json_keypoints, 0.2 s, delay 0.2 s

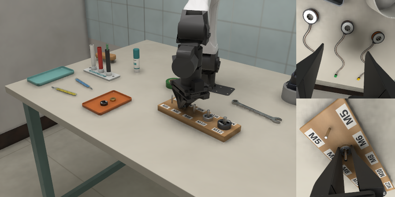R 283 -279 32, -1 0 -100, -82 58 1, 19. L 397 294 115, -1 3 -100, 2 100 3, 75. Camera 1066 113 491, -75 -49 -45, -54 84 -2
{"right": {"points": [284.5, -279.3, 152.0, 299.3, -290.2, 31.8, 267.5, -267.8, 32.2]}, "left": {"points": [398.3, 291.1, 235.3, 398.0, 341.6, 116.6, 396.2, 246.7, 114.1]}}

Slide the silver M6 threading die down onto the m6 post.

{"right": {"points": [284.4, -278.7, 152.0, 305.6, -294.6, 31.9, 261.5, -263.7, 32.1]}, "left": {"points": [398.3, 290.9, 235.3, 398.1, 341.4, 116.6, 396.2, 246.5, 114.2]}}
